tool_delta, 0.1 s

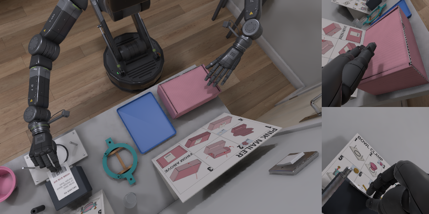R -321 772 1, 31 50 -81, 26 -86 -43, 2, tips 15 38 125, 24 55 126, 6 54 126, -10 41 66, -22 39 60. L 340 758 427, -5 98 -19, 65 17 74, 30, tips 56 -104 75, 27 -143 97, 4 -153 102, -18 -145 97, -40 -123 85. Base. Camera 851, 9 95 31, 100 -9 0

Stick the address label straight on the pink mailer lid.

R500499501500500500499t501517493i498491496m499494496r500500497l501500498 L500500500500500500501t500500500i500500500l500499499 B500500500
